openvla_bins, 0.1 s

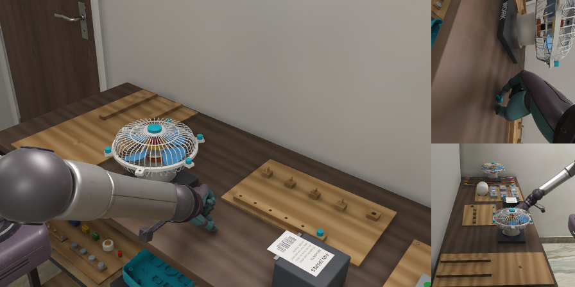R -12 188 1113, 56 58 59, -33 -50 80, 12, tips 15 26 124, 16 63 125, 6 43 72, -10 40 64, -21 39 58. Base. Camera 751, 3 -86 -52

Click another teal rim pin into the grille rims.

129 127 128 124 123 137 23 127 129 127 128 128 128 128 128 127 128 128 127 128 128 128 128 128 128
